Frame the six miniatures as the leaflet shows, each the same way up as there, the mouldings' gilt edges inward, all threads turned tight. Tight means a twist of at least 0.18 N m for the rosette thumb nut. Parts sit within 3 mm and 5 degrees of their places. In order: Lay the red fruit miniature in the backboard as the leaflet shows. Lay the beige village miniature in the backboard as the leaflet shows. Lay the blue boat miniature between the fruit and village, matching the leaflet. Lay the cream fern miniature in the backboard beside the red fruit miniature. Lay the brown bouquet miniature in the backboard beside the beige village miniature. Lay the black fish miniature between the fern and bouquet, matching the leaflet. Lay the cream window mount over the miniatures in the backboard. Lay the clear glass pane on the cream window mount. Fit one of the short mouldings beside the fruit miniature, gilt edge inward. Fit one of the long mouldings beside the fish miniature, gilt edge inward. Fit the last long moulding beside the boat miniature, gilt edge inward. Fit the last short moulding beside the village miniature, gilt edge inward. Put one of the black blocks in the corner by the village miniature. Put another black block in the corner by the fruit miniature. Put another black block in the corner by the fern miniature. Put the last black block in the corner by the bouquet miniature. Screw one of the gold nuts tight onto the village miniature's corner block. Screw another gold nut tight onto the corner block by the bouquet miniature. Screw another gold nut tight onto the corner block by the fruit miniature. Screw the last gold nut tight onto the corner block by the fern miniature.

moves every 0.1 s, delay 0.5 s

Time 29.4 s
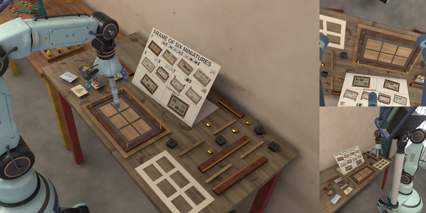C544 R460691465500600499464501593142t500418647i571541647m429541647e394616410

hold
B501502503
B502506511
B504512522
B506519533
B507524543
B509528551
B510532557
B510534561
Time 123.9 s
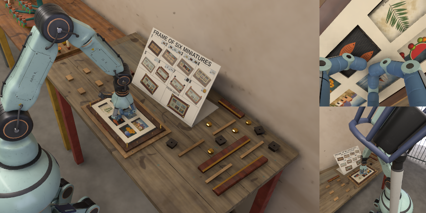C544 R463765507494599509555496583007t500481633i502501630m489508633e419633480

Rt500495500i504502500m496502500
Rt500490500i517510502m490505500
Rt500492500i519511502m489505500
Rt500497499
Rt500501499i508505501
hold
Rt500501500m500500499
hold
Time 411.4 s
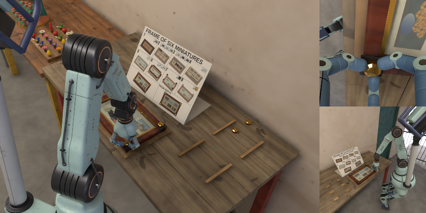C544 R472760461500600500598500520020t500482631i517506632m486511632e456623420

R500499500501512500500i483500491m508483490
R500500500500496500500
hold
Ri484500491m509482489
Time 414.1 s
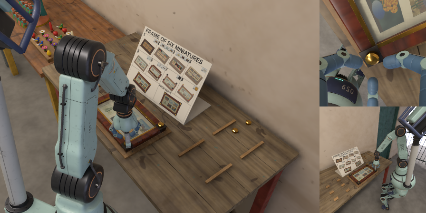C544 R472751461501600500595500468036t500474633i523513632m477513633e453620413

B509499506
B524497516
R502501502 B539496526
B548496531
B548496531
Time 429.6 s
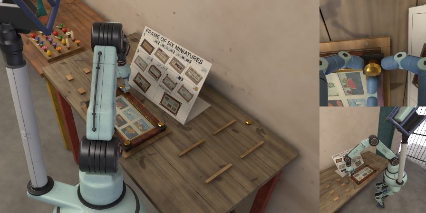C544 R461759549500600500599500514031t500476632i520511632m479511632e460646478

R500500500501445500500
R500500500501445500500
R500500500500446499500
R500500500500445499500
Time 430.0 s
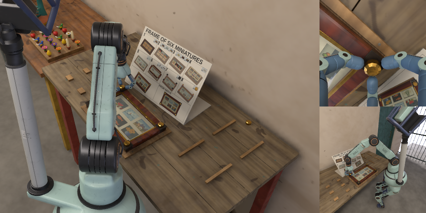C544 R461759549500600500557500582031t500477632i521511632m479512632e460646478

R500500500500445500500
R500500500500445500500
R500500500501446500500
R500500500501446500500
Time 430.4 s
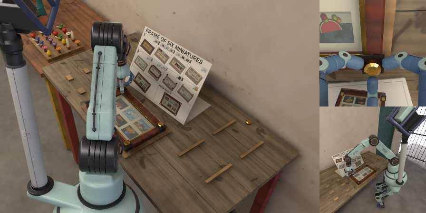C544 R461759549500600500478500597031t500477632i520512632m479512632e460646478

R500500500500445500500
R500500500500445499500
R500500500501445499500
R500500500501445500500
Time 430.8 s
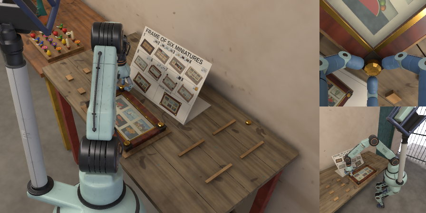C544 R461759549500600500413500549031t500477632i520512632m479512632e460646478

R500500500500445500500
R500501500500446500500
R500501500500454500500
R500501500500463500500
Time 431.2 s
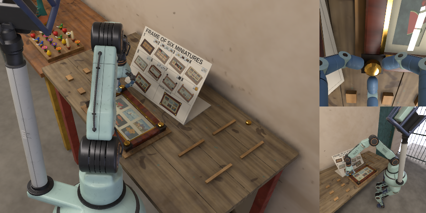C544 R461759549500600500405500468031t500477632i520512632m479512632e460646478

R500501500501479500500
hold
R500500500500499500500
hold
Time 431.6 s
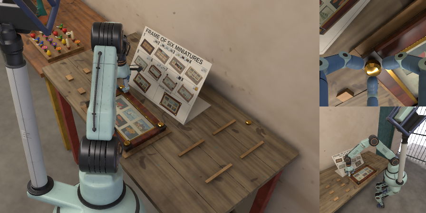C544 R461759549500600500457500410031t500477632i520512632m479512632e460646478

R500500500
Rt500505500i496497500m504498500
hold
Ri496497500m504498500
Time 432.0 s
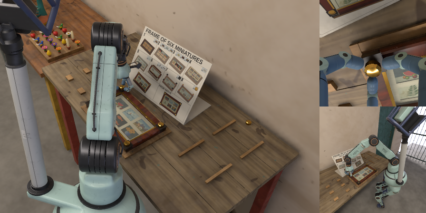C544 R461760549500600500482500402031t500477632i520512632m479512632e460646478

Rt500501500i496497500m504498500
Rt500499500i499500500m501500500
Rt500501499i497498498m503499498
Rt500504497i494497495m505497496
Rt500505497i493496495m507496496
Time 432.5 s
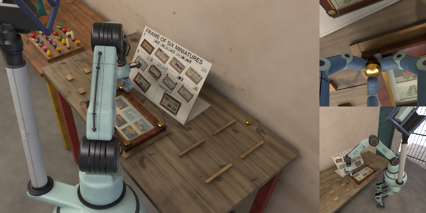C544 R461760549500600500483500402025t500480632i518510633m482510632e460646478

R500500500500502500500
R500499500500513500500m506497497
R500499500500526500500
R500499500500539500500
R500499500500550500500
R500499500499554500500
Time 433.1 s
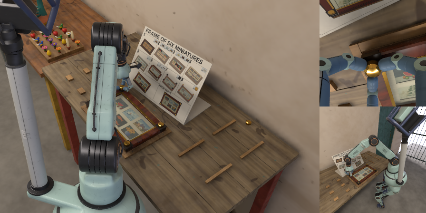C544 R461760549500600500482500402021t500481632i516509632m484509632e460646479

R500499500499555500500
R500499500500555500500
R500499500500556500500
R500499500499555500500
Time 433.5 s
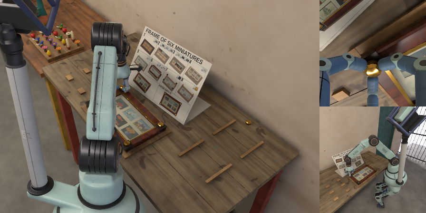C544 R461760549500600500448500415021t500481632i516508632m484509632e460646478

R500499500499555500500
R500499500500556500500
R500499499500556500500
R500499500500555501500m504496497
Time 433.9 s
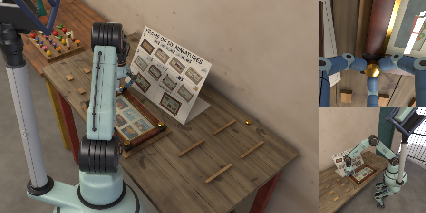C544 R461760549500600500402500480021t500481632i516508632m484509632e460646478

R500499500500555501500
R500499500500555500500
R500499500499555500500
R500499500499555501500
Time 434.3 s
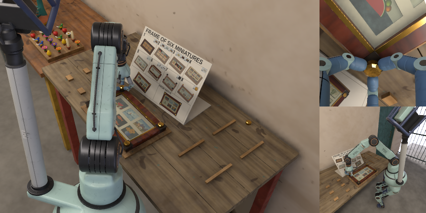C544 R461760549501600500419500559021t500481632i516508632m484509632e460646479

R500499500500555500500
R500499500500555500500
R500499500500554500500
R500499500500555500500
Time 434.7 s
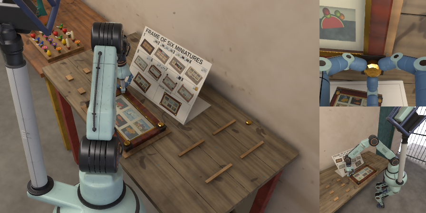C544 R461760549500600500489500599021t500481632i516508632m484509632e460646479

R500499500500555500500
R500499500500555501500
R500500500500555501500
R500499500500554500500
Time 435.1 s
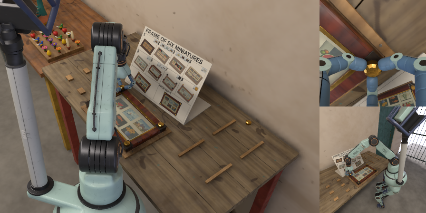C544 R461760549500600500566500575021t500481632i516508632m484508632e460646479

R500499500499555500500
R500500500499555500500
R500499500500553500500
R500499500500546500500
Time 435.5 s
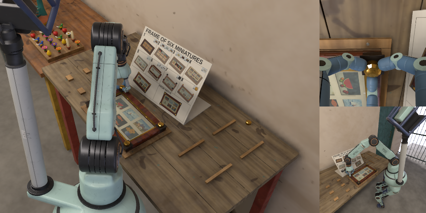C544 R461760549500600500600500501021t500481632i516508632m484508632e460646479

R500499500500537500500
R500499500500522500500
hold
hold
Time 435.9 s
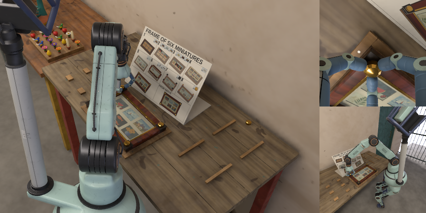C544 R461760549500600500568500426021t500481632i516508632m484508632e460646479

hold
hold
hold
hold
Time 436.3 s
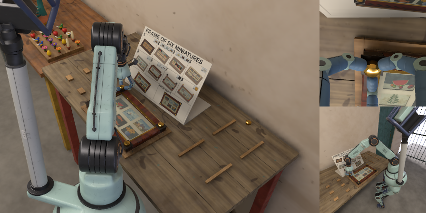C544 R461760549500600500520500402021t500481632i516508632m484508632e460646479

hold
R500498500500488500500t500502499i497499498m503498498
R500498500500473500500t500499500i499500500m501500500
R500498500500459500500t500498500i502501500m498501500
R500498500500450499500t500496500i504501500m497502500
R500498500501447499500
R500499499500445500500
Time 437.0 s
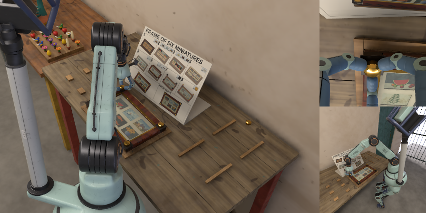C544 R461760549500600500520500402021t500481632i516508632m484508632e460646479

R500500499500445500500i501501500m499501500
R500500500500445500500i501501500m499502500
R500500500500446500500t500499500i501501500
R500500500500445500500
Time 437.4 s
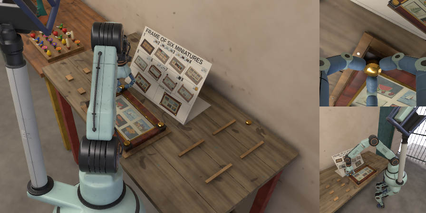C544 R461759549500600500569500428026t500479632i518510632m481509632e460646478

R500500500500445500500
R500500500500446500500
R500501500500446500500
R500500500500444500500
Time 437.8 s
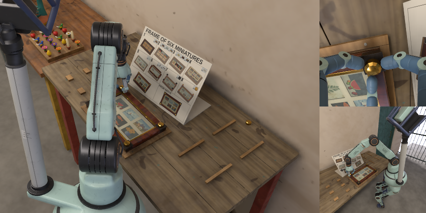C544 R461759549500600500600500502030t500477632i520511632m480511632e460646478

R500500500500444500500
R500500500501445500500
R500500500501446500500
R500500500500446500500
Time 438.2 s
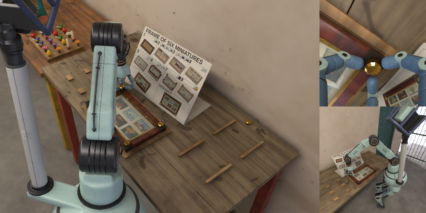C544 R461759549500600500566500575032t500476632i521511632m479512632e460646478

R500500500500445500500
R500500500500445500500
R500500500500445499500
R500500500501445499500
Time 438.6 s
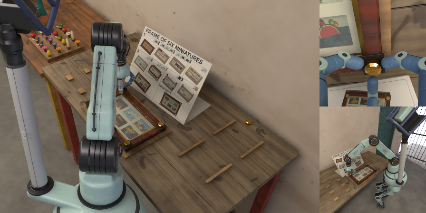C544 R461759549500600500488500599032t500476632i521512632m479512632e460646478

R500500500501445500500
R500500500500445500500
R500500500500446500500
R500500500500445500500
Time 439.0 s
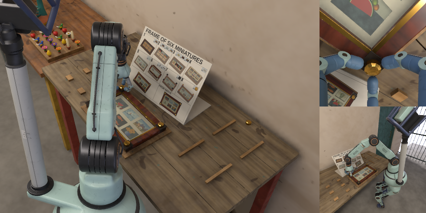C544 R461759549500600500419500558032t500476632i521512632m479512632e460646478

R500500500501445500500
R500501500501446500500
R500501500500453499500
R500501500500463499500
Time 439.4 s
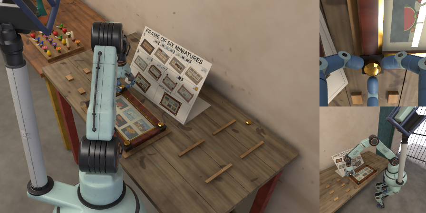C544 R461759549500600500402500480032t500476632i521512632m479512632e460646478

R500501500500480500500
R500500500500493501500
hold
hold
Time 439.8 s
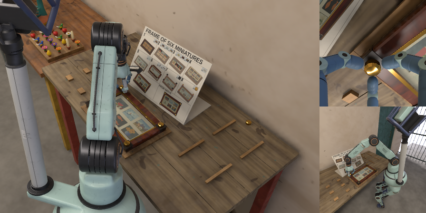C544 R461759549500600500449500414032t500476632i521512632m479512632e460646478

hold
hold
R500501500
hold
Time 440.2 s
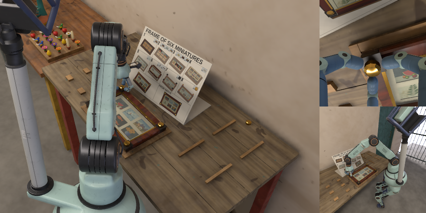C544 R461760549500600500482500402032t500476632i521512632m479512632e460646479

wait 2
Rt500505500i496498500m504498500
hold
Rt500505500i496498500
Rt500500501i496498500m504498500
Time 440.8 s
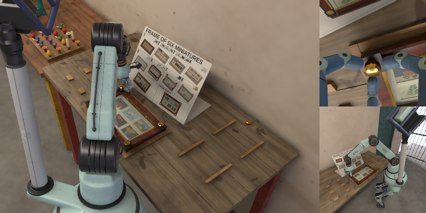C544 R461760549500600500481500402032t500476632i521512632m479512632e460646479

Rt500498500i498499500m504498500
Rt500500499m500500499
Rt500503498i496498497m503498497
Rt500505498i493497496m505497496
R500500500500507500500t500505498i493496495m507496496
R500500500500519500500
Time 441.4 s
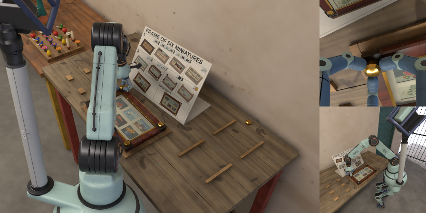C544 R461760549500600500481500402023t500480633i517509633m483510633e460646479

R500499500500533500500
R500499500500545500500
R500499500500552500500
R501499500500555500500m505496497
R501500500499554500500
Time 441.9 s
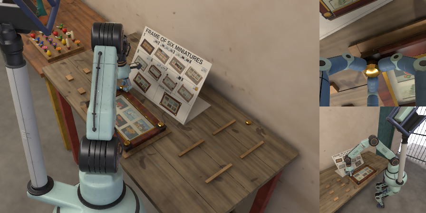C544 R461760549500600500474500404021t500481632i516509632m484509631e460646479

R500500500499554500500
R500499500499555500500
R501499500500555500500
R501500500500556500500
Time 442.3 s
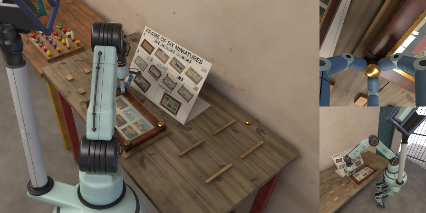C544 R461760549500600500418500443021t500481632i516508632m484510631e460646478

R500500500500554501500
R500500500500555501500i493498497
R501499499499555500500
R501499499499555500500
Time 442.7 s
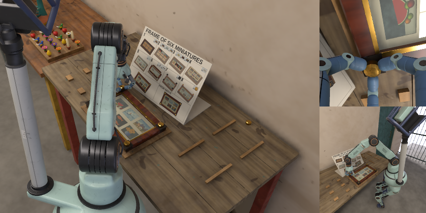C544 R461760549500600500402500522021t500481632i516509632m484510632e460646479

R500500500500554501500
R500500500500555501500
R500500499500556500500
R500500499499555500500
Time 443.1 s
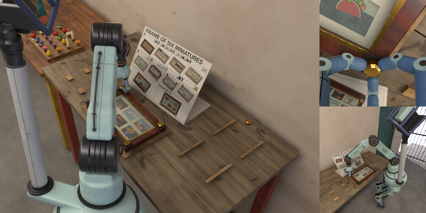C544 R461760549500600500451500587021t500481632i516509632m484509632e460646479

R500500500500554500500
R500500500500555500500
R500499499500555501500
R500500499500554501500
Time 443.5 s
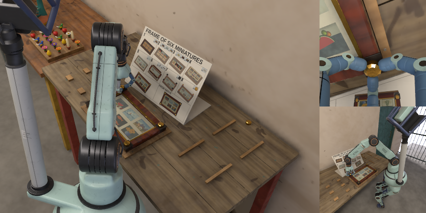C544 R461760549500600500531500595021t500481632i515509632m484509632e460646479

R500500500500555500500
R500500500499555500500
R500500500499556500500
R500500500500555500500
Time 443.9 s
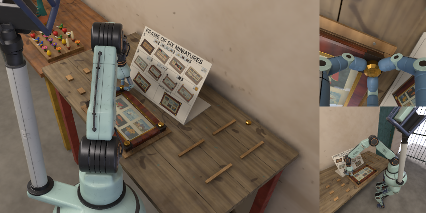C544 R461760549500600500591500542021t500481632i515509632m484509632e460646479

R500499500500555500500
R500499500500551500500t500504497i494497496m506498497
R500500500500542500500
R500500500500530500500
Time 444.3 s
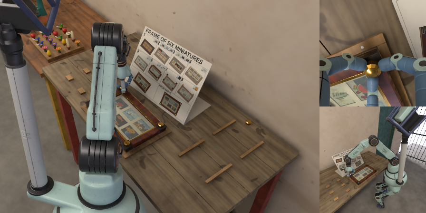C544 R461760549500600500592500461021t500481632i515509632m484509632e460646479

R500499500500514500500
hold
hold
hold
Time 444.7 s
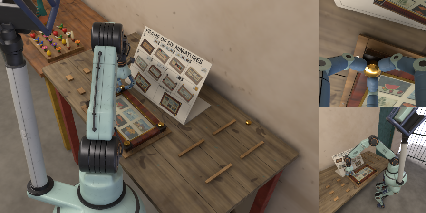C544 R461760549500600500538500407021t500481632i515509632m484510632e460646479

hold
hold
hold
hold
R500498500500487500500t500502499i497499499m503498499
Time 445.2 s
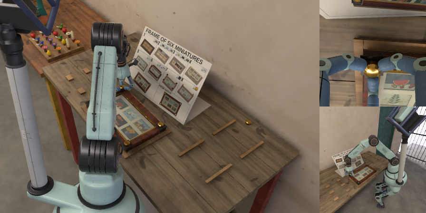C544 R461760549500600500520500402021t500481632i515509632m485510632e460646479

R500498500500473500500t500499500i499500500m501500500
R500498500500460500500t500498500i502501500m499501500
R500498500501451500500t500496499i504501499m497503499
R500499500501446500500m497502499
R500499500500444500500t500498500
R500500500500445500500i502501501
R500500500500445500500m499500501
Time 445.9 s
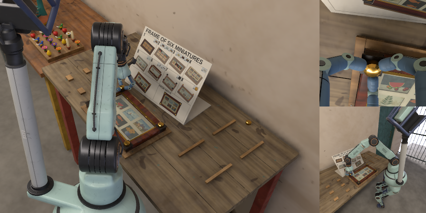C544 R461760549500600500539500408022t500480632i516510633m484510632e460646479

R500500500500445500500t500500501m499500501
R500500500500444500500
R500500500501444500500
R500500500501446500500
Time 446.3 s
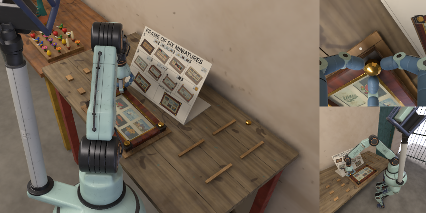C544 R461759549500600500592500462029t500477631i519511632m481512632e460646478

R500500500500445500500
R500500500500445499500
R500500500500445500500
R500500500500446500500
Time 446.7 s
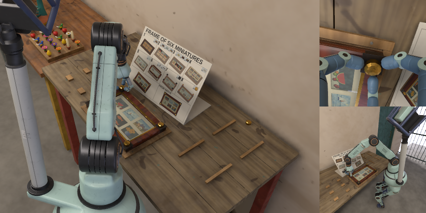C544 R461759549500600500590500543031t500476632i520512633m480512632e460646478

R501500500500446500500
R500500500501445500500
R500500500501445500500
R500500500500445499500
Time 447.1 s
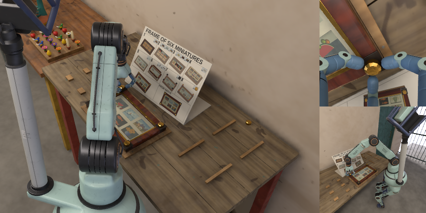C544 R461759549500600500529500596031t500476633i520512633m480512633e460646478

R500500500500445499500
R499500500500446500500
R500500500500446500500
R500500500501445500500
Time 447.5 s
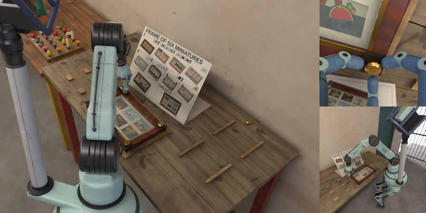C544 R461759549500600500449500586031t500477633i520512633m480512633e460646478

R500500500501445500500
R500500500500445500500
R500501500500445499500
R500501500501446500500
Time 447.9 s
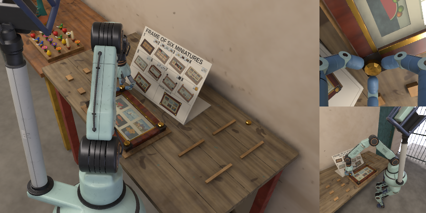C544 R461759549500600500402500521031t500477633i520512633m480512633e460646478

R500501499501454500500
R500501500500463500500
R500501500500478500500
hold
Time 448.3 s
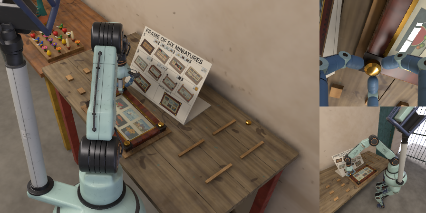C544 R461759549500600500419500442031t500476633i520512633m480512633e460646478

hold
hold
Rt500505500i495497500m504497500
hold
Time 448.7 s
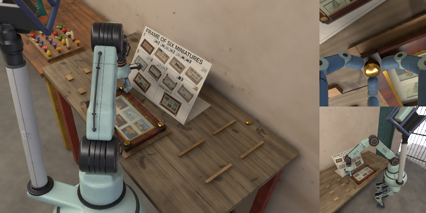C544 R461760549500600500476500403031t500477633i520512633m480512633e460646479

Rt500505500m504497500
Rt500499500i495497500m504498500
Rt500500499i497499498m502499498
Rt500503497i495497496m505497496
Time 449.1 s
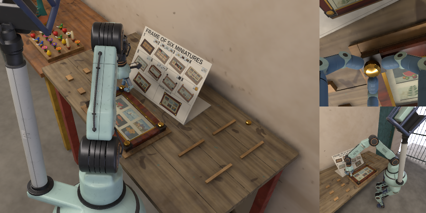C544 R461760549500600500482500402031t500477633i520512633m480512633e460646479

Rt500505497i494497495m506497495
Rt500503498i495497497m504497497
R500499500500507500500
R500499500500519500500
R500499501500533500500
R500499501500545500500i495498497
